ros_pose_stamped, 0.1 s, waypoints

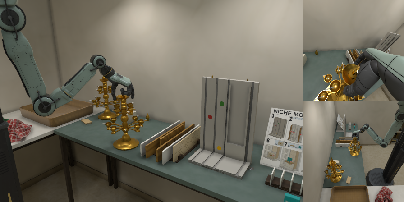R 541 -191 1108, 16 18 -97, 71 -70 -1, 56, tips 20 5 148, 19 108 150, 8 52 90, -13 49 80. Base. Camera -430 -1142 1484, 76 58 -29, 60 -80 -3
pose: {position: {x: 0.5414, y: -0.1909, z: 1.1077}, orientation: {x: -0.915, y: -0.384, z: -0.110, w: 0.050}}
gripper: {position: 0.0564}
thumb: {thumb_x: 0.0197, thumb_y: 0.0046, thumb_z: 0.1485}
index: {index_x: 0.0194, index_y: 0.1081, index_z: 0.1496}
middle: {middle_x: 0.0079, middle_y: 0.0523, middle_z: 0.0895}
ring: {ring_x: -0.0133, ring_y: 0.0485, ring_z: 0.0797}
base: {forward: 0.0000, left: 0.0000, turn_left: 0.000}

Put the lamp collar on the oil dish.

pose: {position: {x: 0.5414, y: -0.1909, z: 1.1087}, orientation: {x: -0.915, y: -0.383, z: -0.115, w: 0.053}}
gripper: {position: 0.0580}
thumb: {thumb_x: 0.0197, thumb_y: 0.0035, thumb_z: 0.1485}
index: {index_x: 0.0194, index_y: 0.1096, index_z: 0.1496}
middle: {middle_x: 0.0080, middle_y: 0.0524, middle_z: 0.0889}
ring: {ring_x: -0.0132, ring_y: 0.0485, ring_z: 0.0789}
base: {forward: -0.0007, left: 0.0000, turn_left: 0.000}
